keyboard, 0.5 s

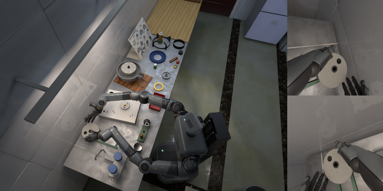R -427 1321 545, -10 37 -92, -62 70 35, 28, tips 58 103 74, 33 143 96, 6 153 101, -22 145 97. L -417 1321 502, -44 37 81, 44 -70 56, 28, tips 58 -103 74, 33 -143 97, 6 -153 101, -22 -144 97. Base. Camera 2293, 0 85 53, 100 0 0

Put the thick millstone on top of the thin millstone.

R> d4 f18 s14 k4 q1 l1 x1 L> a2 f18 w14 i4 e1
